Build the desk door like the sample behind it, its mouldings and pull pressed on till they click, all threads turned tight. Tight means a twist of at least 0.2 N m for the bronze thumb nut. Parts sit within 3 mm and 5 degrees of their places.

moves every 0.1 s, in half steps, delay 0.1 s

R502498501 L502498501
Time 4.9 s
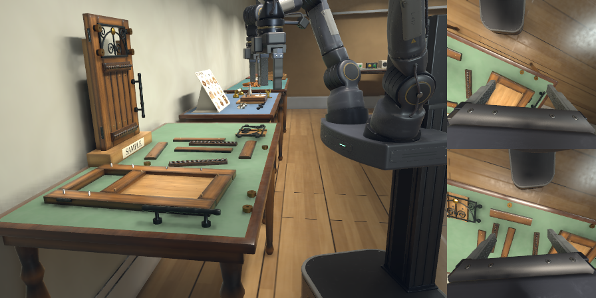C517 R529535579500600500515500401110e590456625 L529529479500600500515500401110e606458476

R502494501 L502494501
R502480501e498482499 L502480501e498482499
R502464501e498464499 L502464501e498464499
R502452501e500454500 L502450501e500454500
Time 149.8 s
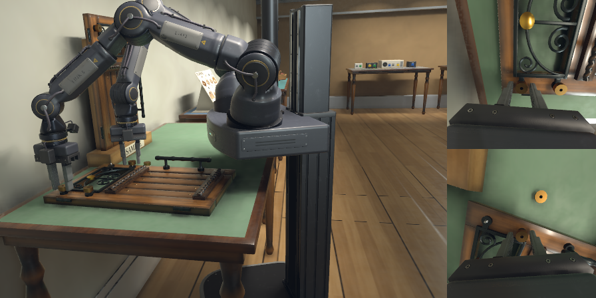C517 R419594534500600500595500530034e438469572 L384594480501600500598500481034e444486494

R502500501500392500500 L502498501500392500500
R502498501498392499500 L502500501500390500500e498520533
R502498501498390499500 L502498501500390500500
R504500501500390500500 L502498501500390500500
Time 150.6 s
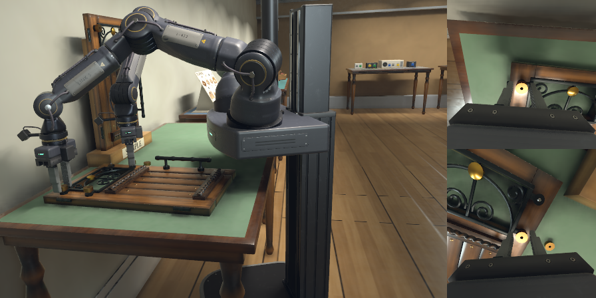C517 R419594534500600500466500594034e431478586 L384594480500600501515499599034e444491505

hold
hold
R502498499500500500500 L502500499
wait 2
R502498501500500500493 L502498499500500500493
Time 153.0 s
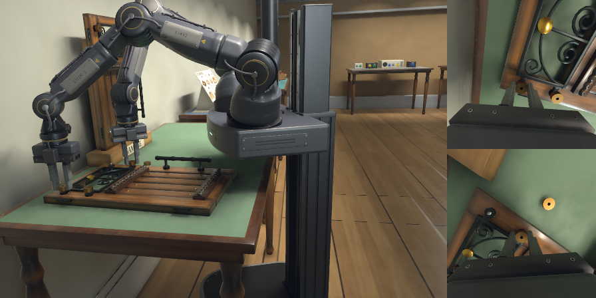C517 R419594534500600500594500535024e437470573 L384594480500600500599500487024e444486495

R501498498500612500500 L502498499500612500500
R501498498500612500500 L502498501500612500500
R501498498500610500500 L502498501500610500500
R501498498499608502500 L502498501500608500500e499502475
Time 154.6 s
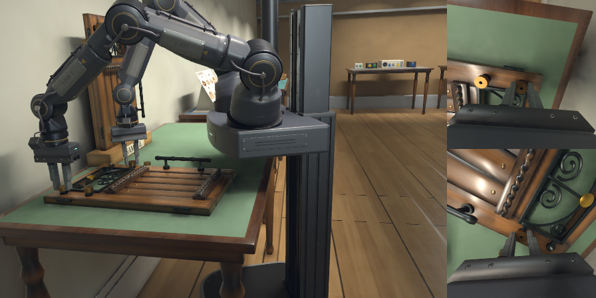C517 R419594534500600500402500478023e454465542 L384594480500600500404500527024e445486468

R502498499500612500500 L502496501500610500500
R502498499500608500500 L502496501500608500500
R502498499500610500500 L502496501500612500500
R501498498500584500500 L502496501500584500500
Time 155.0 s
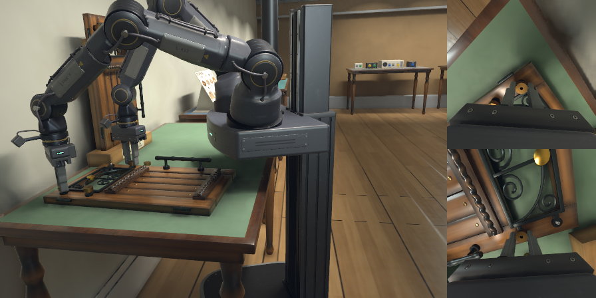C517 R419594534500600500417500556023e460468534 L384594480500600500454500589024e446489463

R500498500500544500500 L502496501500544500500
hold
R502498501
hold
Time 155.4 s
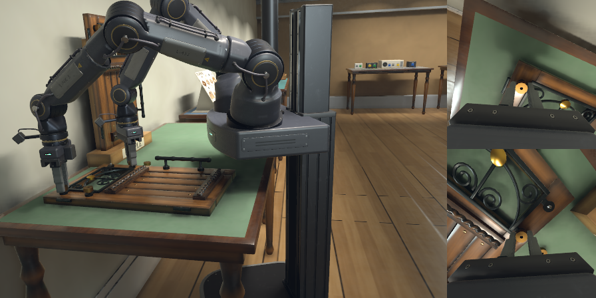C517 R419594534500600500445500584023e462470529 L384594480500600500491500600024e446490461

hold
L501496502
L501494504
hold
hold
R502498501500498500511 L501494504500500500510
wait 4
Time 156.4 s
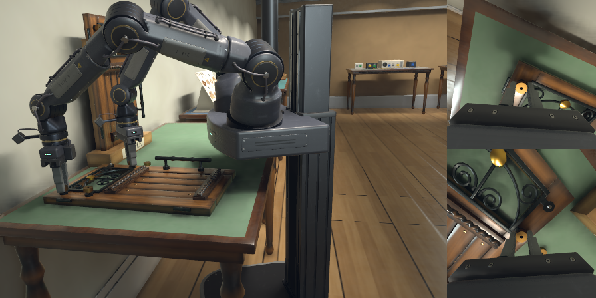C517 R419594534500600500445500584024e462470530 L384594480500600500490500600024e446490461

hold
R501498502500474500500 L502500501500476500500
R501498502500432500500 L502500501500432500500
R501498502500400500500 L502498501500400500500
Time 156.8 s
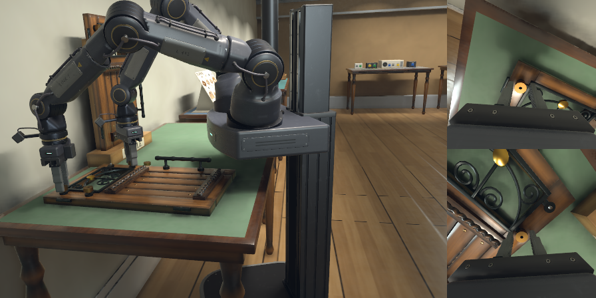C517 R419594533500600500439500579034e462469530 L384594480500600500484500599034e446490461

R501500502500390500500 L502498501500390500500
R502500501500392500500 L503498503500392500500
R502498501500390500500 L504498501500390500500
R502498501500392500500 L502496501500390500500
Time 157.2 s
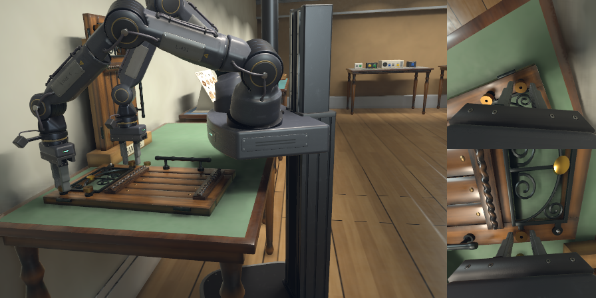C517 R419594534500600500401500514034e457467538 L384594480500600501419500559034e445487466

R501498502498390499500 L502498501498388499500
R501498502498390499500 L502498501498390499500
R501498502500390500500 L501498502500392500500
R504500501500390500500 L502498501500390500500e497496537
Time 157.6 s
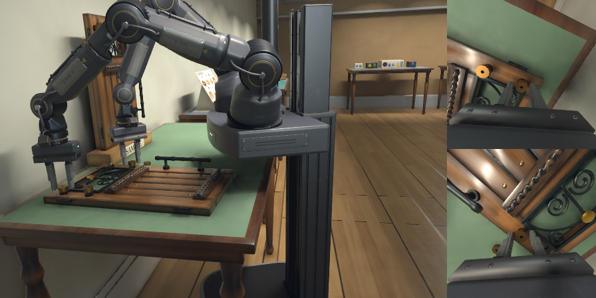C517 R419594534500600500422500437034e452465546 L384594480500600500402500482034e445485472

R502500499500390500500 L502498501500390500500
R502498501500390500500 L502498501500390500500
R502498501500390500500 L502498501500390500500
R501498502500392500500 L502500501498390499500
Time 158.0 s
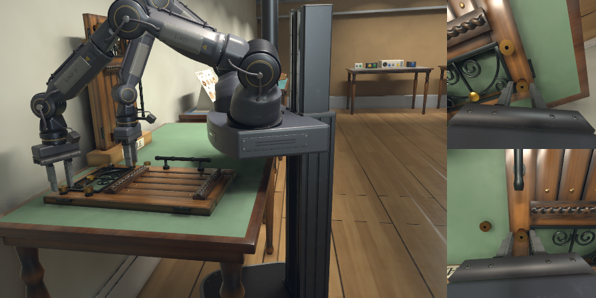C517 R419594533500600500493500400034e447465553 L384594480500600500446500416034e444484479

R502498501500390500500 L502498501498388499500
R502498501500392500500 L502498501500392500500
R502500501500392500500 L502498501500390500500
R502500501500392500500 L502500501500390500500
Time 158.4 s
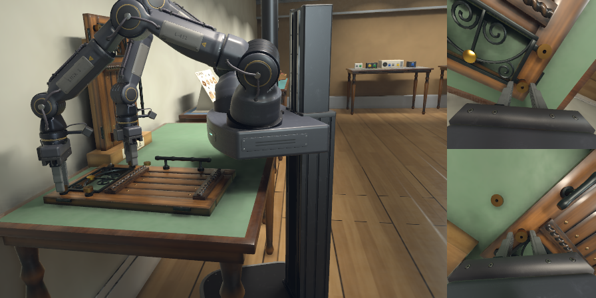C517 R419594534500600500568500427034e443466561 L384594480500600500525500403034e444484486

R502498501500392500500 L502498501500392500500
R502498501500392500500 L504498501500392500500
R502500501500392500500 L504498501500392500500
R502500501500390500500 L502498501499390502500
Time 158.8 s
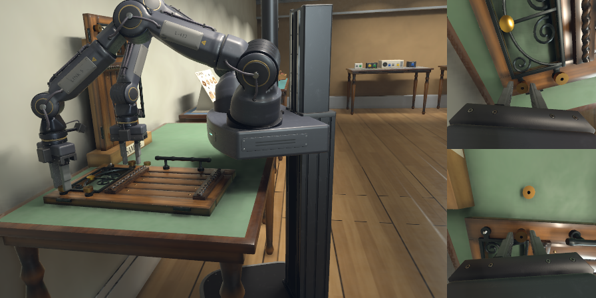C517 R419594534500600500600500499034e439468570 L384594480501600500588499452034e444485492

R502498501500392500500 L500498500499390502500e498516535
R502498501500390500500 L502498501500388500500
R502500501500392500500 L502498501500392500500
R502500501500392500500 L502500499500392500500
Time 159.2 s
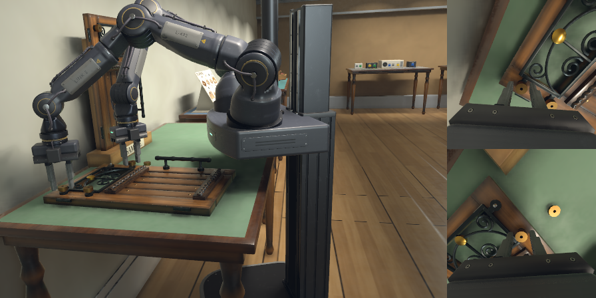C517 R419594534500600500569500573034e435472578 L384594480500600500595500532034e444488499

R502498501500392500500 L504500501500392500500
R502498501500390500500 L502498501500392500500
R502500501498388499500 L502498499500390500500
R502500499498416499500 L502498501500416500500
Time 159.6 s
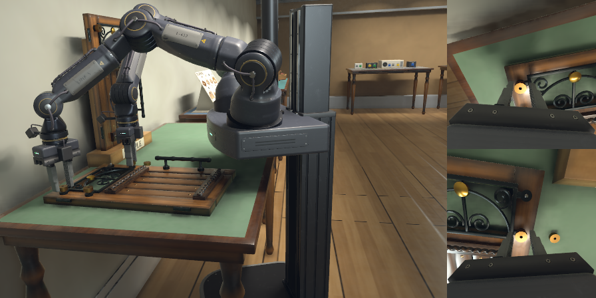C517 R419594534500600500493500600034e432477585 L384594480500600500542500591034e444490504

R502498499500460500500 L502500501500458500500
R502498499500490500500
hold
hold
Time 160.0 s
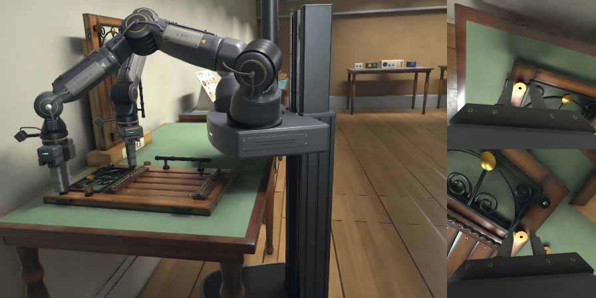C517 R419594534500600500456500590034e431479587 L384594480500600501504499600034e444492507

hold
hold
L502500499
hold
hold
L502498499
hold
R502498501500500500493 L502498499500500500493
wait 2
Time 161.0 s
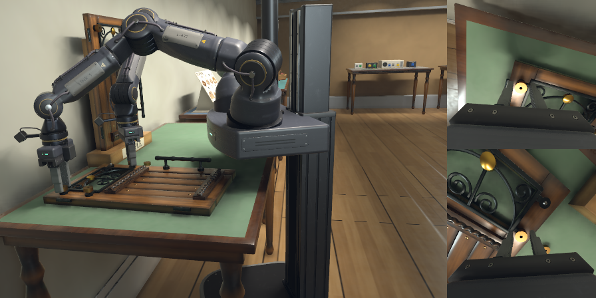C517 R419594534500600500456501590034e431479587 L384594480500600501505499600034e444492506

R501500498500500500493
hold
R500500500502500501493
L502498501500500500493
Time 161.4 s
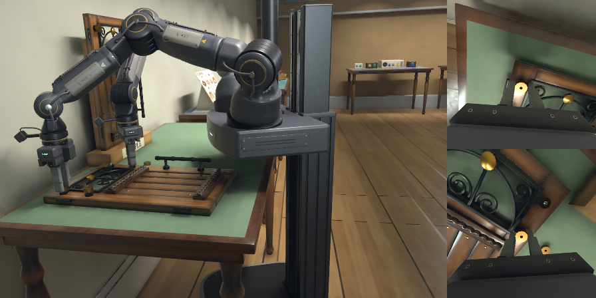C517 R419594534501600500456501590024e431479587 L384594480500600500505500600027e444492506

hold
R500500500499508502500 L501498502500506500500
R500500500499546502500e501498496 L501498502500544500500
R500500500500586500500 L501498502500586500493
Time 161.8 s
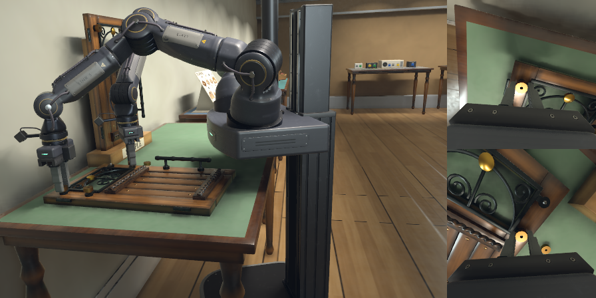C517 R419594534500600500462500592024e431479587 L384594480500600500510500600025e444492506

R500500500500606500500 L501498502500608500504e498492480
R500500500499610502500 L501498502500610500500
R500500500501610502500 L501498502502610501500
R502500501502610501500 L501498502502612501500
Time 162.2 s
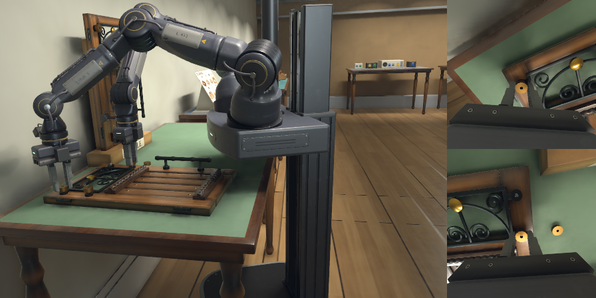C517 R419594534500600499537500593024e433476583 L384594480500600500576500565025e444489502

R502500501500612500500 L501498502502612501500
R502498501500612500500 L501498502500612500500
R501498502502610501500 L501498502500612500500
R501498502502610501500 L501498502501612498500
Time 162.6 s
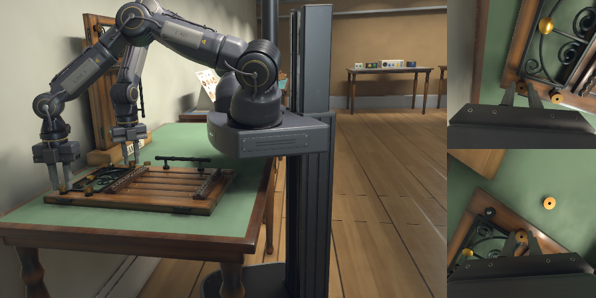C517 R419594533500600499593500536024e436471576 L384594480500600499599500488025e444486496

R501498502500610500500 L501498502501612498500e498498472
R501498502500610500500 L501498502502610499500
R501498502502610501500 L501498502500610500500
R502498501502608501500 L501498502500608500500
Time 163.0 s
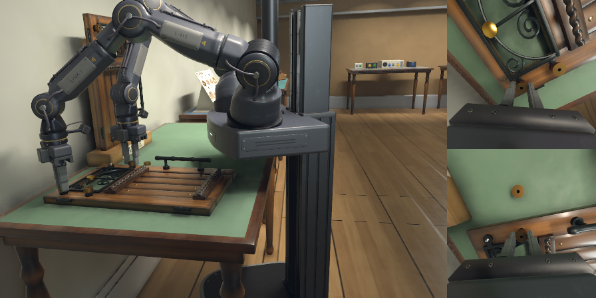C517 R419594533500600500589500455024e440467567 L384594480500600500558499418025e444485490

R502498501500608500500 L501498502500608500500
R504498501500608500500 L501498502502608501500
R504498501500606500500 L501498502502608501500
R504498501500608500500 L501498502500610500500
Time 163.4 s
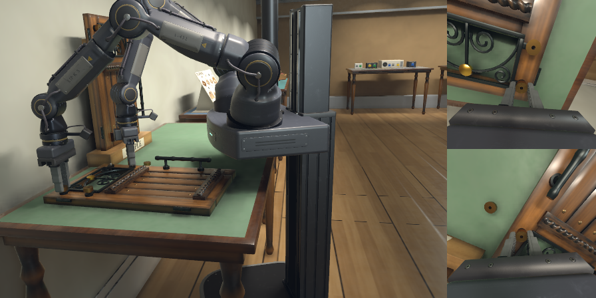C517 R419594534500600500529500404024e444465559 L384594480500600499481499402025e444484483

R504498501502610501500 L501498502500610500500
R504498501502612501500 L501498502500612500500e500506473
R504498501500610500500 L501498502502612501500
R504498501500608500500 L501498502502610501500
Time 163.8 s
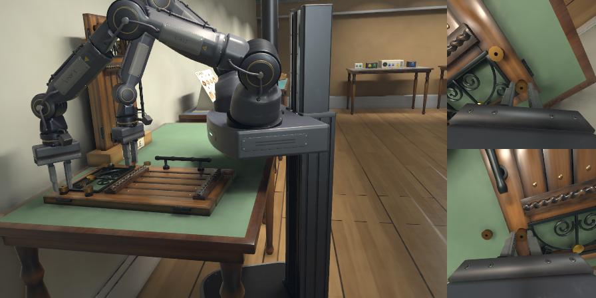C517 R419594534499600500449500414024e449464551 L384594480500600499415499448025e445484476

R502498501500608500500 L501498502500610500500
R502498501500608500500 L501498502500610500500
R502498501500610500500 L501498502500610500500
R502498501500610500500 L501498502500608500500
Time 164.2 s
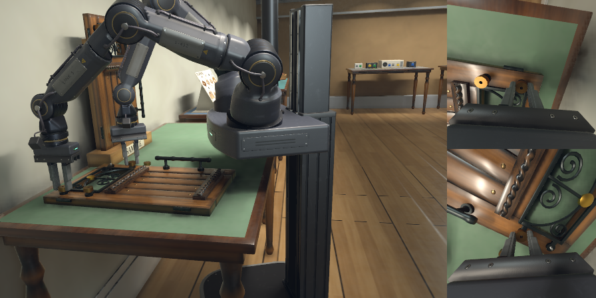C517 R419594534500600500403500477024e453465543 L384594480499600500404500526025e445486470

R502498501500610500500 L501498502501610498500
R502498501500608500500 L501498502501610498500
R502498501500608500500 L501498502500610500500
R502498501500604500500 L501496502502604501500
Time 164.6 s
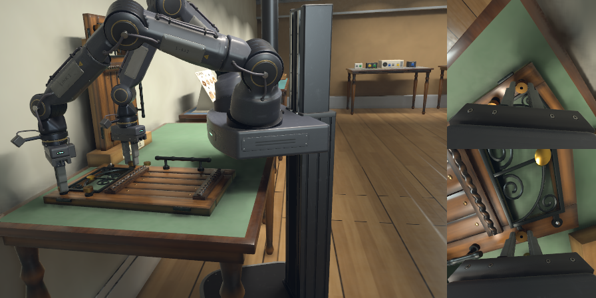C517 R419594534500600500417500556024e459467535 L384594480500600500453500589025e445489464

R502498501500564500500 L501496502502564501500
hold
hold
hold
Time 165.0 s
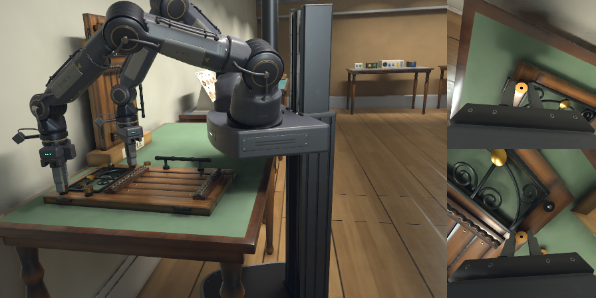C517 R419594534501600500445500583024e462470530 L384594480500600500490500600025e446490460

R502498501500500500510 L501496502500500500510
L501496502500500500509
hold
hold
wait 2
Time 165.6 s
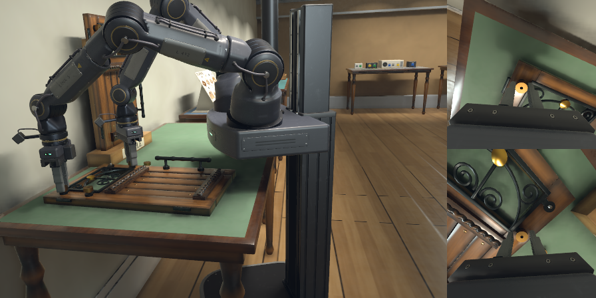C517 R419594533501600500445501583034e462470529 L384594480500600500491500600025e446490460

R501498502
hold
R501498502499476502500 L502500501500476500500
R502500501499432502500 L502500501500432500500
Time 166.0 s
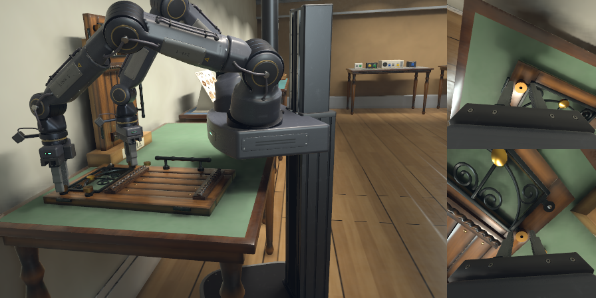C517 R419594534501600500443500582034e462470529 L384594480500600500489500599034e446490460

R502500501500400500500 L502498501500400500500
R501498502500392500500 L502498501500392500500e497486530
R501498502500392500500 L502498501500390500500
R501500502500390500500 L501498502498390501500
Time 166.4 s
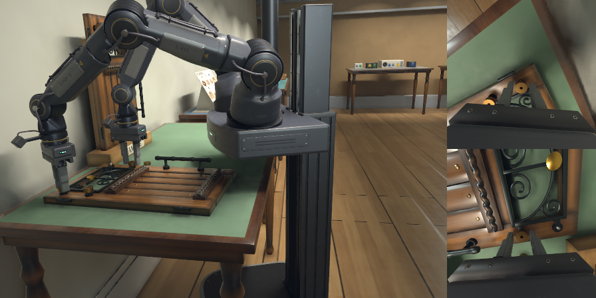C517 R419594534500600500403500525034e458467536 L384594480500600501426500568034e445488465

R502498501500388500500 L502498501498390499500
R502498501500390500500e472494546 L502498501500390500500
R502498501500392500500 L502498501500390500500
R499498502498390499500 L502498501500388500500
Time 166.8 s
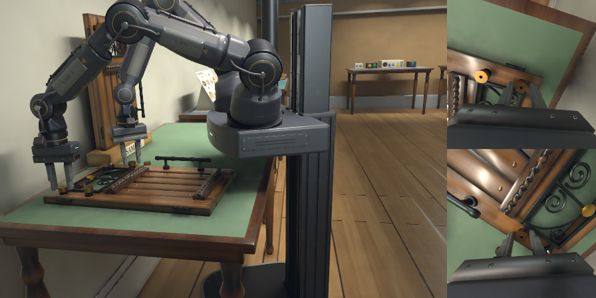C517 R419594533500600501416500445034e453465544 L384594480500600500400500492034e445486471

R501498502501392498500 L502498501500392500500
R502500501500390500500 L504498501500390500500
R502500501500392500500 L504498501500390500500
R502498501500390500500 L502498501500388500500
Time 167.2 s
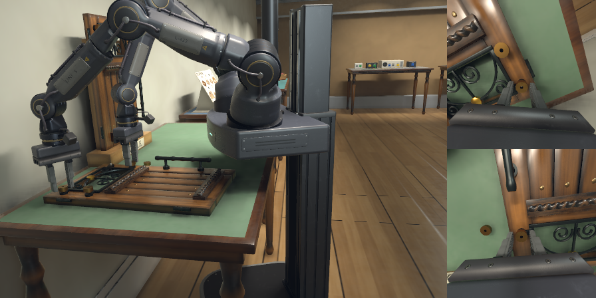C517 R419594533500600500482500402034e448464552 L384594480500600500437500422034e444484477

R502498501500390500500 L502500501500390500500
R502498501500390500500 L502498501500390500500
R502500501500390500500 L502498501500388500500
R502500501500392500500 L501498502500392500500
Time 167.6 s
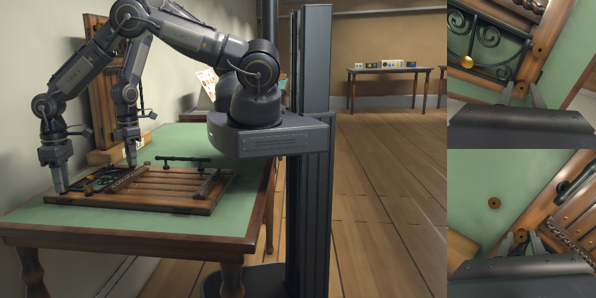C517 R419594534500600500561500420034e443465560 L384594480500600500516500401034e444484484

R502498501500392500500 L502498501500392500500
R502498501500390500500 L502498501500390500500
R502498501500390500500 L502498501500390500500e497514537
R502500501500392500500 L502498501500392500500
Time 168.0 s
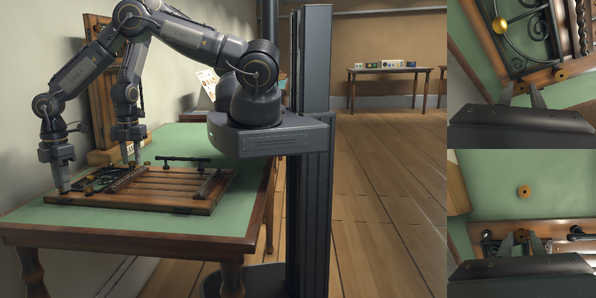C517 R419594534500600500599500490034e439468569 L384594480500600500583500444034e444485490

R502500501500392500500 L502498501500392500500
R502498501500390500500 L502498499500390500500
R502498501500392500500 L502500499500390500500
R502500501500392500500 L502500501500390500500
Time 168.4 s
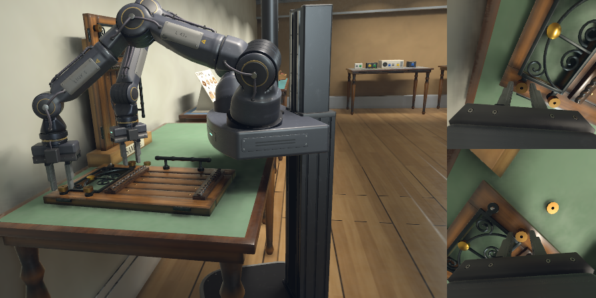C517 R419594534500600500576500565034e435472577 L384594480500600500598500522034e444487497

R502500501500390500500 L502498501500390500500
R502498499500390500500 L502498501500392500500
R502498499500390500500 L502498501500392500500
R502500501500392500500 L502500499500392500500
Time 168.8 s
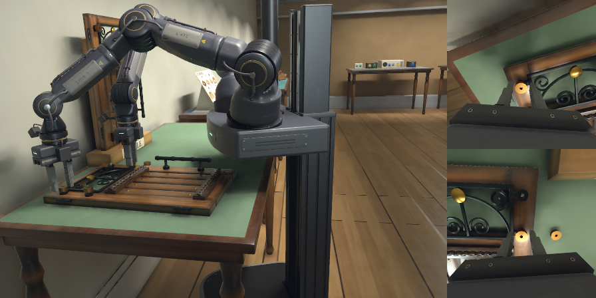C517 R419594534500600500504500600034e432476584 L384594480500600501551499586034e444490503

R502500501500416500500 L502498501500414500500
R502498501500460500500 L502498501500460500500
hold
hold
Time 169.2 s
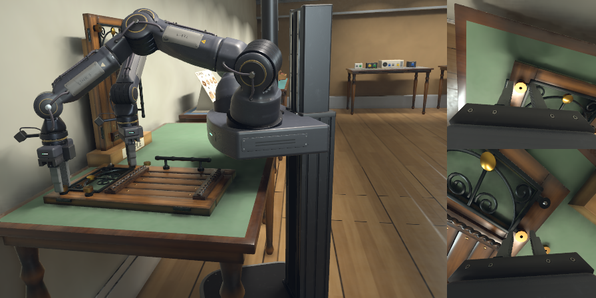C517 R419594534500600500456500590034e431480588 L384594480500600501504499600034e444492506

hold
R502500501500500500493 L502498501500500500493
hold
hold
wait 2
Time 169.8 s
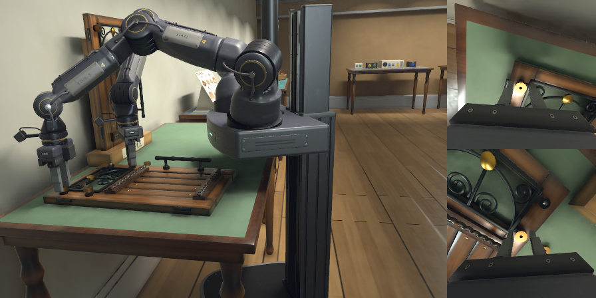C517 R419594534500600500456500590029e431480588 L384594480500600500504500600027e444492506

R502498499500500500493 L504500501500500500493
hold
hold
R502498501500526500500 L504500501500524500500e498504499
